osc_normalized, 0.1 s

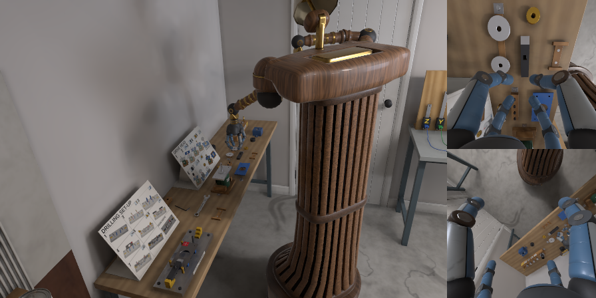R 498 -232 531, 0 0 -100, 71 71 0, 195, tips 0 -110 179, 109 0 179, 0 109 179, -109 0 179. L 730 127 111, -1 1 -100, 3 -100 -1, 54, tips 0 37 179, 37 0 179, 1 -37 179, -37 0 178. Base. Camera -1193 1048 1195, 82 -35 -46, -43 -90 -8

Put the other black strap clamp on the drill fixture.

[0.000, 0.000, 0.000, 0.000, 0.000, 0.000, -1.00, 0.000, 0.000, 0.000, 0.000, 0.000, 0.000, 0.000, 0.000, 0.000, 0.000, 0.000, 0.000, 0.058, -0.082, -0.018, 0.000, 0.000, 0.000, 0.44, 0.000, 0.000, 0.000, 0.000, 0.000, 0.000, 0.000, 0.000, 0.000, 0.000, 0.000, 0.000, 0.000, 0.000, 0.000]
